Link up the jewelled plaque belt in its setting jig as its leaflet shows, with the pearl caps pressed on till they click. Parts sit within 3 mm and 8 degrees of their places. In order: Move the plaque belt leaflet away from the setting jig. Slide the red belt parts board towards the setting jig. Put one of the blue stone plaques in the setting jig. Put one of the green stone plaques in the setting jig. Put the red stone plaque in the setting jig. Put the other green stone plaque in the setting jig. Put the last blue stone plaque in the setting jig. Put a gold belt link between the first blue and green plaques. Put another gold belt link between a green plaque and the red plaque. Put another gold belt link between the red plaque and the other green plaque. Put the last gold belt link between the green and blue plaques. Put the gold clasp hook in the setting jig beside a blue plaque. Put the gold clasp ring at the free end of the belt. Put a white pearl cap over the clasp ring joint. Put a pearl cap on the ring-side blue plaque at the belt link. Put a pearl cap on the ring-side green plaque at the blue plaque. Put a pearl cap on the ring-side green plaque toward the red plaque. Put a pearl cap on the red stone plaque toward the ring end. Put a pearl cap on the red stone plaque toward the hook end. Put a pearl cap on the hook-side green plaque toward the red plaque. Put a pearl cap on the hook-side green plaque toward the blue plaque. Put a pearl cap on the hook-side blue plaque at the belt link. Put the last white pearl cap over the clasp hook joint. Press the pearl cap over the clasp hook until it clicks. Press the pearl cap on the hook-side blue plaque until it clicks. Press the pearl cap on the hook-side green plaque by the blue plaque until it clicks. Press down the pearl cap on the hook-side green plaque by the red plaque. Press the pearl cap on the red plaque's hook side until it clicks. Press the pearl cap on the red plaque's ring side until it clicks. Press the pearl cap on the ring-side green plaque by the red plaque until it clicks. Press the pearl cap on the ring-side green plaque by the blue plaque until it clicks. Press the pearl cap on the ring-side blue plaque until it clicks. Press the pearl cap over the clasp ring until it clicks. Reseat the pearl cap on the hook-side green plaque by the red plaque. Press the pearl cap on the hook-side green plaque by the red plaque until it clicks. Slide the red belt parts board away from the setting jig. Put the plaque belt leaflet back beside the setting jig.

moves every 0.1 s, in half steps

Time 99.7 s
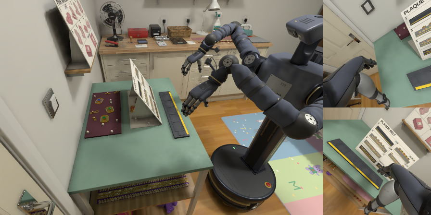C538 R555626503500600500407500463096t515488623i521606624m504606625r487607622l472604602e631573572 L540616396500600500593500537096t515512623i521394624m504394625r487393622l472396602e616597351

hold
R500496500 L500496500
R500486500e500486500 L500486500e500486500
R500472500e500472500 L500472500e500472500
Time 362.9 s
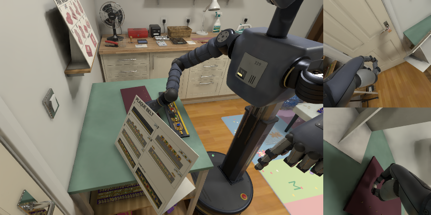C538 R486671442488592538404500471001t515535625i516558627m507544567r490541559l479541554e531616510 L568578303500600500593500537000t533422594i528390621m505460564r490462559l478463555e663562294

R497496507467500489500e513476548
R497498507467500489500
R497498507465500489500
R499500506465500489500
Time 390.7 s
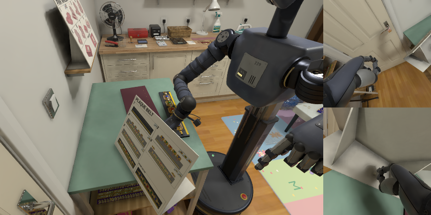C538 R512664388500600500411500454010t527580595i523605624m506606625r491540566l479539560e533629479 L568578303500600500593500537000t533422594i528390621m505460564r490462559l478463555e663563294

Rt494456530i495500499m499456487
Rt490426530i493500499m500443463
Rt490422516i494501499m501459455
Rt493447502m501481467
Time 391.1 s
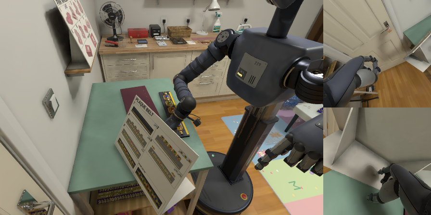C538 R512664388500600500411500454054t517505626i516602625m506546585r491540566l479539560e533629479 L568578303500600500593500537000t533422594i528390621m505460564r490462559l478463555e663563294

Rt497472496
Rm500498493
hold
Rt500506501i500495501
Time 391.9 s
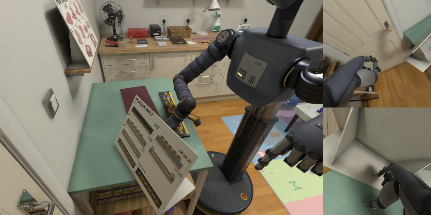C538 R512664388500600500411500454048t516504625i515590625m506543575r491540566l479539560e533629479 L568578303500600500593500537000t533422594i528390621m505460564r490462559l478463555e663563294

Rt499512500i499488500
Rt500512500i500487500
Rt500510500i500488500
Rt500509500i500488500
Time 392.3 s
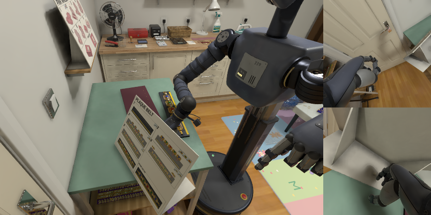C538 R512664388500600500411500454027t515517625i515575625m506543575r491540566l479539560e533629479 L568578303500600500593500537000t533422594i528390621m505460564r490462559l478463555e663563294

Rt500508500i500489500
Rt500509500i500495500
Rt500500499i500498500
Rt501504499i501493499m500500499r499500499l500500499
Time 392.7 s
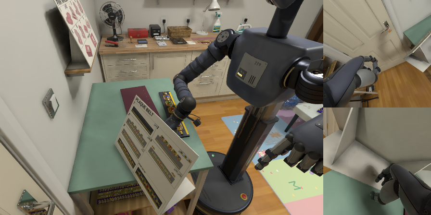C538 R512664388500600500411500454017t515524624i515568626m506543574r491540566l479539560e533629479 L568578303500600500593500537000t533422594i528390622m505460564r490462559l478463555e663563294

Rt500503500i500497500m500501500r499500500l501500500
Rt500504500i500497499
Rt500507499i500494499m500500498r500500498l500500498
R496500499500502500500t500501500i500499500m500499500r500500501l500500501
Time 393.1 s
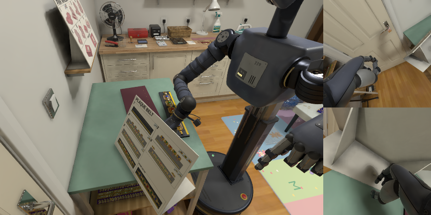C538 R512664388500600500411500454008t515530624i516561625m506544573r490540565l479539558e533629479 L568578303500600500593500537000t533422594i528390621m505460564r490462559l478463555e663563294

R481500496505504503500t500503499i500496499m500500499r500500499l500500499
R459502491509506504500t500498501i500504501m500500501r500500501l500500501
R437504485513510505500i499504501r500500501
R429506483516512507500m500500501e477476452
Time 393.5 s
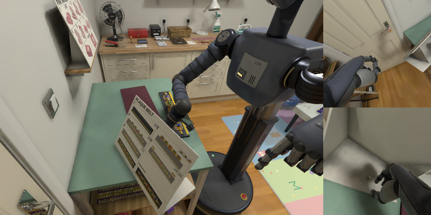C538 R502665386497600508408501460010t515529624i515564625m506543574r490540566l478539559e531628474 L568578303500600500593500537000t533422594i528390622m505460564r490462559l478463555e663563294

R439506485514510507500
R457504491510506506500
R479500497
R494498499
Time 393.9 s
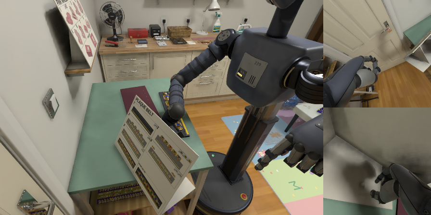C538 R494666384495599514407500463011t515528625i515565626m506544574r490540566l478539559e528624467 L568578303500600500593500537000t533422594i528390621m505460564r490462559l478463555e663563294

hold
hold
R502518491
R504536481
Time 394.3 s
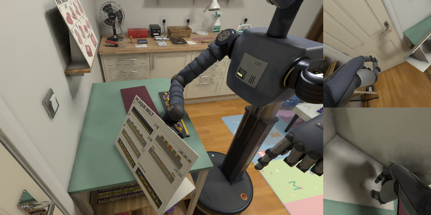C538 R494668383495599514407500463011t515528625i515565626m506544574r490540566l478539559e528625467 L568578303500600500593500537000t533422594i528390622m505460564r490462559l478463555e663563294

R505544478
R503540485
R502532491
R502526498500500500500
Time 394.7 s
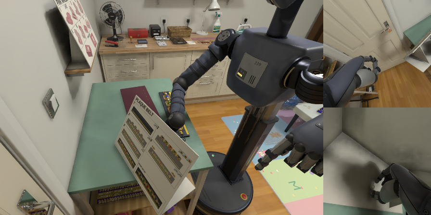C538 R495676380495599514407500463011t515528625i515565626m506544574r490540566l478539559e531627463 L568578302500600500593500537000t533422594i528390621m505460564r490462559l478463555e663563294

R500514500
hold
R500502500
hold
Rt500505500i501495500
Rt500506500i501494500
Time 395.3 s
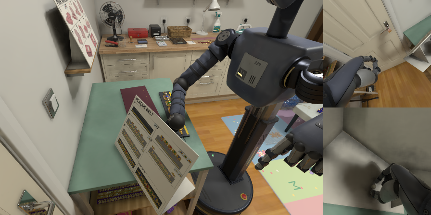C538 R495677380494599514407500463010t515529625i515564626m506544574r490540566l478539559e532627463 L569578303500600500593500537000t533422594i528390621m505460564r490462559l478463555e663563294

Rt500506500i501494500
Rt500505500i501493500
Rt500505500i501493500
Rt500505500i501492499
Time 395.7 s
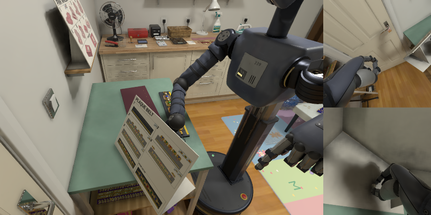C538 R494677380494599514407500463001t515535625i516560627m506543574r490540566l478539559e532627463 L569578303500600500593500537000t533422594i528390621m505460564r490462559l478463555e663563294

Rt500504498i501493497r500500499
Rt501508497i502489496m500500498r500500497l501500498
R502500502t501512495i502487495m500500497
R499478506t502513496m500500497r500500497l501501497
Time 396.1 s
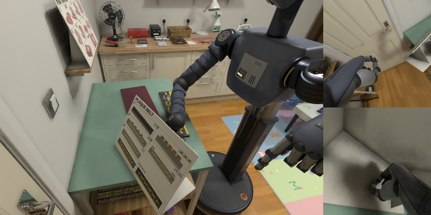C538 R495677380495599514407500463000t515535624i516557626m506544572r490540564l479539558e532627463 L568578303500600500593500537000t533422594i528390621m505460564r490462559l478463555e663563294

R499454515m500500497r500500497
R508442527m500500497l501500498e481486527
R525450539t501509497i501491497m500500497r500500497l500500498
R550468542t501510497i502490497m500500497l500500498
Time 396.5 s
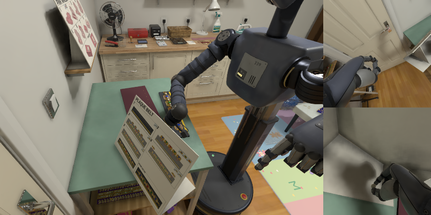C538 R498666386494599513407500463000t515535624i516557626m506544569r490540561l479540555e529626469 L568578303500600500593500537000t533422594i528390622m505460564r490462559l478463555e663563294

R570486540t501511496i502489496m500500497r500501497l500500498
R579494540t501513496i502488496m500500497r500501497l500501498
R577496542m500500497l500501498e518516535
R568498557m500500497r500501498l500501498e514510546
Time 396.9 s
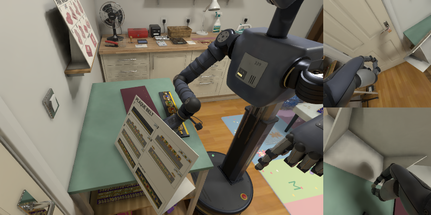C538 R514664395494599513407499463000t515536624i516557626m506544565r490541557l478541552e533629477 L569578302500600500593500537000t533422594i528390622m505460564r490462559l478463555e663563294

R561500572t502512496
R554502586
R551504591m500501499r500501499l500501499
R546506588
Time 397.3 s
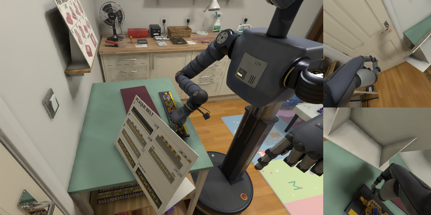C538 R526665413494599513407500463000t515536624i516557626m506545563r490542556l478542551e537631492 L568578303500600500593500537000t533422594i528390621m505460564r490462559l478463555e663563294

R543512581e521488577
R529526555
R514534528t501510497i502489497r499501500
R506526509t501509497i502490497
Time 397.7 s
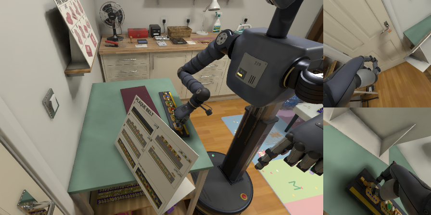C538 R531670423494599514407500463001t515536624i516558626m506545563r490543556l478542551e541629505 L568578303500600500593500537000t533422594i528390622m505460564r490462559l478463555e663563294

Rt501505499i501494498m500500501l501500501
Rm500499502r500499502l501499502
Rm500499503
Rt501507498r500499502l501499502
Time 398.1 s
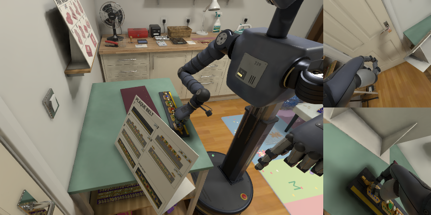C538 R531670423495599514407500463001t516535625i516558626m506544565r490542558l478541552e542629505 L568578303500600500593500537000t533422594i528390621m505460564r490462559l478463555e663563294

R496500501
R494504501
R497506503
R500506502
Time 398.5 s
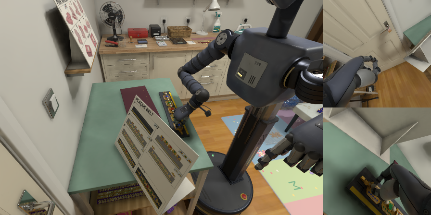C538 R530671424495599514407500463001t516535625i516558626m506544566r490542559l479541553e542629506 L568578303500600500593500537000t533422594i528390621m505460564r490462559l478463555e663563294

R500508500
R500508500
R500506500
hold
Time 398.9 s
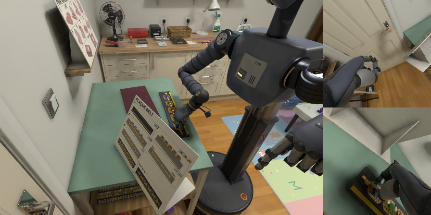C538 R530672424494599514407500463001t516535625i516558626m506544566r490542559l479541553e542629506 L568578303500600500593500537000t533422594i528390621m505460564r490462559l478463555e663563294

hold
hold
Rt500503499i500497499
Rt500499500i500499500
Rt500499500i500502500
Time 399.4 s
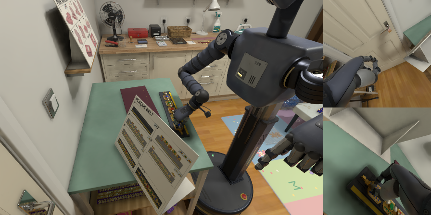C538 R530673424495599514407500463002t516534625i516558626m506544566r490542559l479541553e542629506 L568578303500600500593500537000t533422594i528390622m505460564r490462559l478463555e663563294

Rt500498500i500503500
Rt500497500i499504500
Rt500494500i499507500m500500502r500500502l500500501
Rt500496500i499505500m500498504l500500503
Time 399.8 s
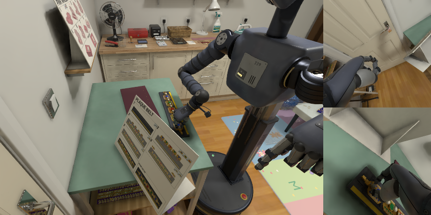C538 R530673423494599514407500463008t515531625i515563626m506544566r490542559l479541553e542629506 L568578303500600500593500537000t533422594i528390621m505460564r490462559l478463555e663563294

Rm500499504
Rm500499504r500500502l500500503
Rr500500502
Rm500500502l500500502
Rm500500502r500500502
